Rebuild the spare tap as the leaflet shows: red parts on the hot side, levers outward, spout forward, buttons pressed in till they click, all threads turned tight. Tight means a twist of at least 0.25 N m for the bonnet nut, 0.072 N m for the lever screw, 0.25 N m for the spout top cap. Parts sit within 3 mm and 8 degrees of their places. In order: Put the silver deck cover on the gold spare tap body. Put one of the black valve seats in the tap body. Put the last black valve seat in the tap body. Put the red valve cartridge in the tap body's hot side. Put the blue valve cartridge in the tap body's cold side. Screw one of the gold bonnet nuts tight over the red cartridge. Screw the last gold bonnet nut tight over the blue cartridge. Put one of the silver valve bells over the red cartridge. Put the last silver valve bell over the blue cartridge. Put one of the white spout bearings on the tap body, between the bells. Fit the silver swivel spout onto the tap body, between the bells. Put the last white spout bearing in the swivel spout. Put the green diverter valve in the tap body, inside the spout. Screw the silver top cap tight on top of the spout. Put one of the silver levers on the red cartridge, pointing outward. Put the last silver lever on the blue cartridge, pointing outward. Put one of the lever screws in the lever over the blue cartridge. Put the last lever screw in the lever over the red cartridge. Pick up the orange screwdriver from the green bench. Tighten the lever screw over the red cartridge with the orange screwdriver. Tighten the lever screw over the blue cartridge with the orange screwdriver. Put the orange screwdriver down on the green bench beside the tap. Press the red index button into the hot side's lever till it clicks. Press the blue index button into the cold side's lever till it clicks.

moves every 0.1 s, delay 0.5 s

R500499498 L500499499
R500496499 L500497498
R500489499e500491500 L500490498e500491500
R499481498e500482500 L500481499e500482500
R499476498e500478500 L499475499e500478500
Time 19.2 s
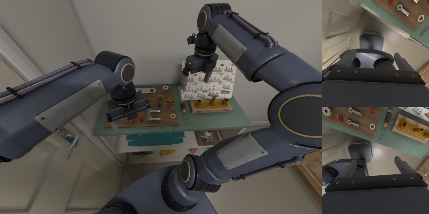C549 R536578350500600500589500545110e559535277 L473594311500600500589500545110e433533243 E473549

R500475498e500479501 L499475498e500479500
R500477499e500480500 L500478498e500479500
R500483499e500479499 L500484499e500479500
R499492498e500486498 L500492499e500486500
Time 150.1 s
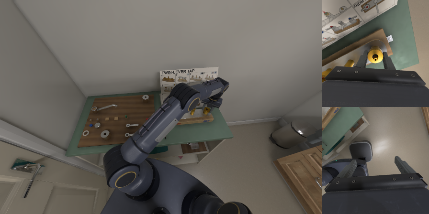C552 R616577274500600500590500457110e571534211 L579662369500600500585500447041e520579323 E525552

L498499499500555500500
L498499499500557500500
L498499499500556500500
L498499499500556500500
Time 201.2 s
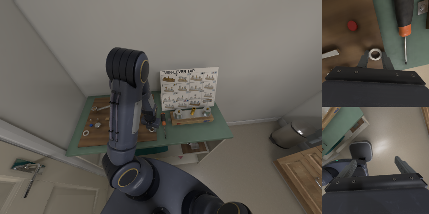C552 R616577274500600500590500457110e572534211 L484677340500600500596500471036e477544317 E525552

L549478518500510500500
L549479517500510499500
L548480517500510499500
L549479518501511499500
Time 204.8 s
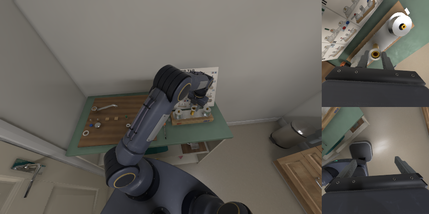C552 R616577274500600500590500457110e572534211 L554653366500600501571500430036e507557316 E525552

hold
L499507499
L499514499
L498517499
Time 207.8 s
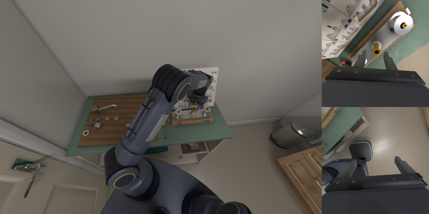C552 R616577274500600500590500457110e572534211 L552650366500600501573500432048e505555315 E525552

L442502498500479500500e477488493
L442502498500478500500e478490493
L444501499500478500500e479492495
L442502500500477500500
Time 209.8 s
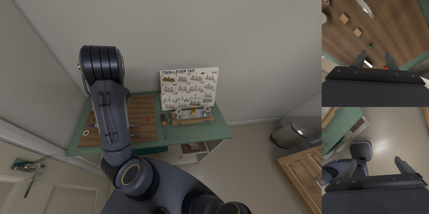C552 R616577274500600500590500457110e572534211 L435652371499600502564499577054e462542317 E525552

L445504506501481501500
L446507506500483501500
L451513506500485501500
L459520505501487501500
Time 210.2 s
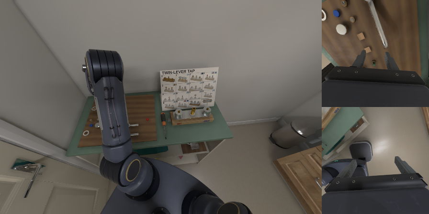C552 R616577274500600500590500457110e572534211 L411654374497600501533500594054e456550327 E525552

L475522502501491501500
L490520500501495500500
L499512500
L500505499
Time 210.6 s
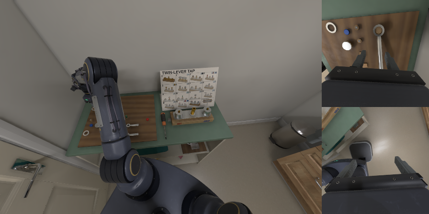C552 R616577274500600500590500457110e572534211 L390655377496600500509500600054e445561336 E525552

hold
hold
hold
hold
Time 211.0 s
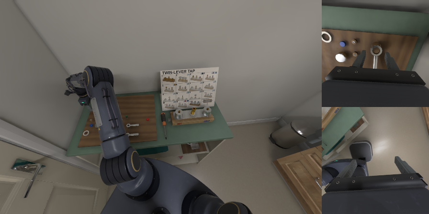C552 R616577274500600500590500457110e573534211 L376665379496600500491500600054e437572341 E525552

hold
L502499499
hold
L502498499
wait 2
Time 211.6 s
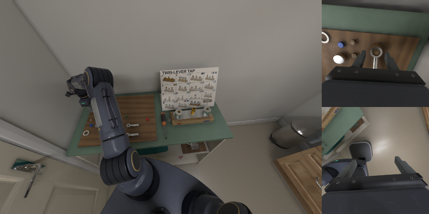C552 R616577274500600500590500457110e573534211 L375666379496600500491500600054e437573342 E525552

hold
L498505499
L496511500499500501500
L496515500
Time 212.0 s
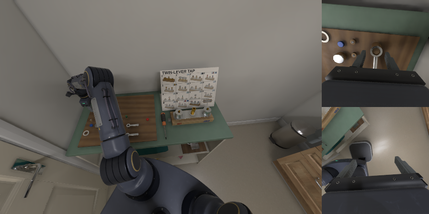C552 R616577274500600500590500457110e573534211 L376666379496600500491500600054e437572342 E525552

L498516500
L499515499
L500511499
L500506499e502506503
hold
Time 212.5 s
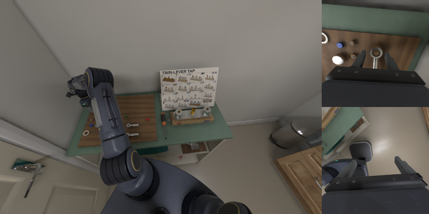C552 R616577274500600500590500457110e572534211 L375668380496600500491500600054e437574342 E525552

hold
L500498499500501500460
L501499498500501500460
L501499499500500500460
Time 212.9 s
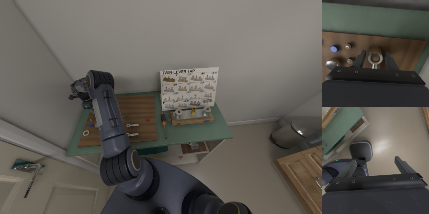C552 R616577274500600500590500457110e573534211 L375675380495600499491500600054e436578344 E525552

L500499499500500500460
L500499499500500500462
hold
hold
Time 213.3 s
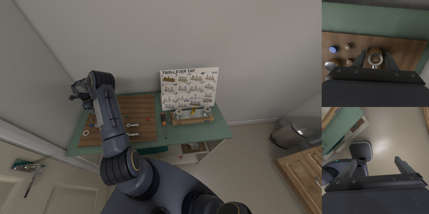C552 R616577274500600500590500457110e573534211 L375675380495600499491500600054e436579345 E525552

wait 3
L500491499
L500482499
L500474498
L502472498
L513474498500502500500
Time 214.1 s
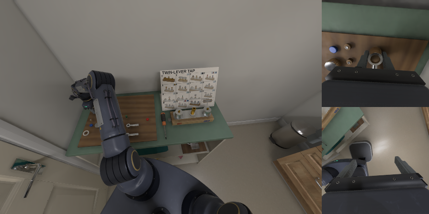C552 R616577274500600500590500457110e573534211 L375676380495600499492501600037e436579345 E525552

L527481497500505500500
L541485496500508499500
L550488495500509499500
L554490495500510499500
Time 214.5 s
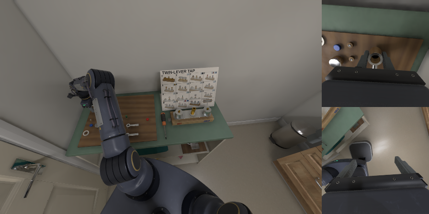C552 R616577274500600500590500457110e573534211 L375670380495600499492501600037e437576343 E525552

L555491495500511499500e531477486
L554492495500512499500e529479485
L555492496500513499500
L555493495499513499500
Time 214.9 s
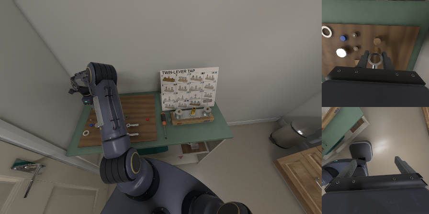C552 R616577274500600500590500457110e573534211 L385661379495600500499500600037e444566339 E525552

L554493495499513499500
L554493495500514499500
L554492496500515499500
L554492495499515499500
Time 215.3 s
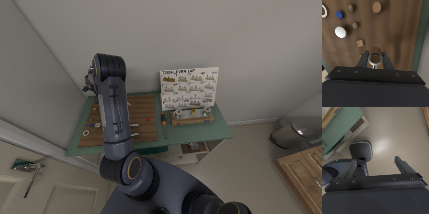C552 R616577274500600500590500457110e572534211 L405658377495600501513500599037e458554332 E525552

L553493495499515499500
L555493496500515499500
L554493496500515499500
L555493495499516499500
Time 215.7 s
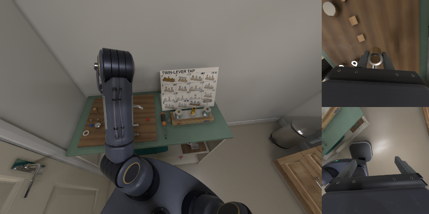C552 R616577274500600500590500457110e572534211 L431655376496600502535500594037e467547324 E525552

L554493495499516499500e519498488
L554492495499515499500e520499489
L554492495499515499500e518500490
L554493496500515499500e517501492
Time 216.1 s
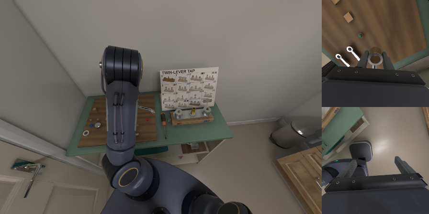C552 R616577274500600500590500457110e572534211 L455652374496600502555500583037e475543316 E525552

L554493495500515499500e518503493
L554493495499515499500
L553493495499514499500
L553493495499514499500
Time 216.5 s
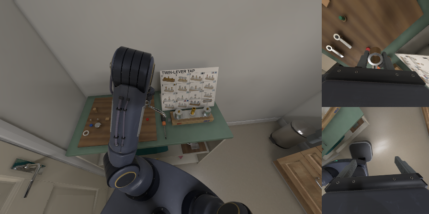C552 R616577274500600500590500457110e572534211 L478650372497600502573501568037e483541310 E525552

L554492495499514499500
L552493496500512499500
L552493496500512499500
L554494495499512499500
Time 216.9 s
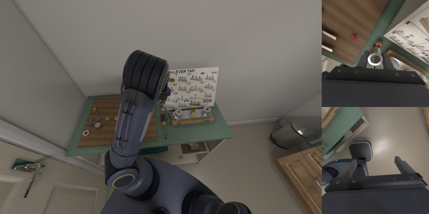C552 R616577274500600500590500457110e572534211 L499647371498600502585501553037e491542307 E525552

L553495495499511499500
L546498496500508499500
L538502497500506499500e522517501
L524506497500504499500e517514502
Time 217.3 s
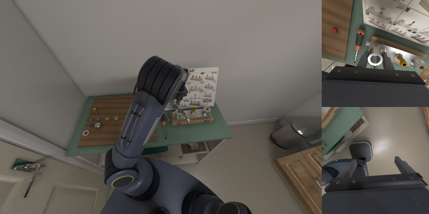C552 R616577274500600500590500457110e572534211 L522644369499600501594501534037e499545306 E525552

L511509498500502500500
L502507500
L499504500499501499500
hold
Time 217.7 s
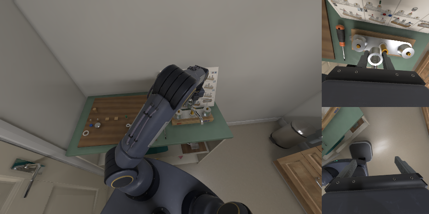C552 R616577274500600500590500457110e572534211 L545643367499600501598500518037e508552306 E525552

hold
hold
hold
hold
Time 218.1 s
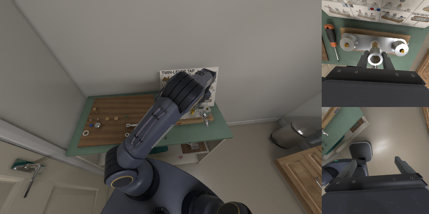C552 R616577274500600500590500457110e572534211 L555646366499600501599500513037e514556306 E525552

L497499500
hold
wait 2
L499499499
L499500499
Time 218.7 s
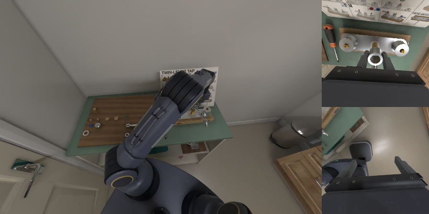C552 R616577274500600500590500457110e572534211 L555647366500600501599500512037e513556307 E525552

L499501499
L499503499499499501500
L499504499
L499504499500500500500
L499504499
L499504499
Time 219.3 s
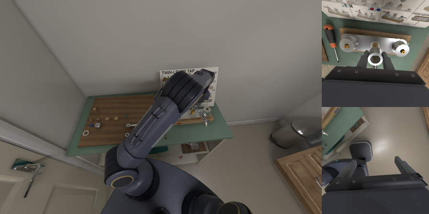C552 R616577274500600500590500457110e572534211 L554647367500600501599500512037e513556307 E525552

L499505499
L499505499
L499505499
L499505499
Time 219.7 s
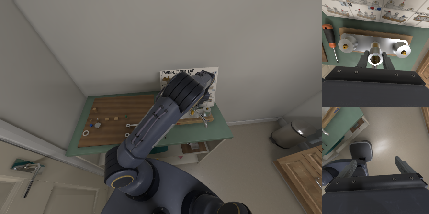C552 R616577274500600500590500457110e572534211 L554649366499600501599501513037e514557307 E525552

L498504499
hold
L499499499
hold
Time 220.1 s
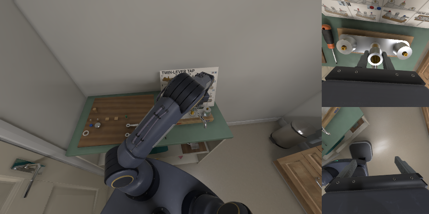C552 R616577274500600500590500457110e572534211 L554652367499600501599501513037e515558308 E525552

hold
L499507499
L499517499
L499521499
L499519499
L499512499
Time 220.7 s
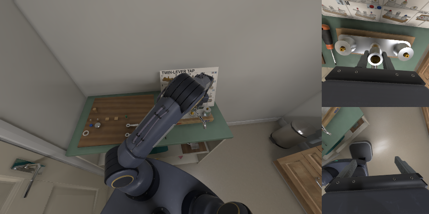C552 R616577274500600500590500457110e572534211 L554653366499600501599501513037e515559308 E525552

L499504499
hold
hold
L499500499500500500512
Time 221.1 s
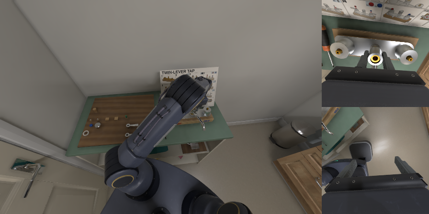C552 R616577274500600500590500457110e572534211 L554659367499600501599501513037e517561310 E525552

hold
hold
hold
hold
hold
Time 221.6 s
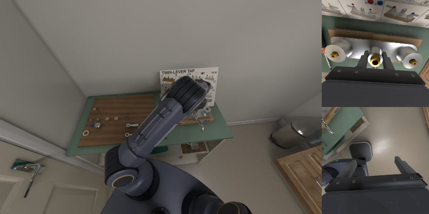C552 R616577274500600500590500457110e572534211 L554663367499600501599500513037e518563311 E525552

L498498499
L498491499
L499482499
L499471500
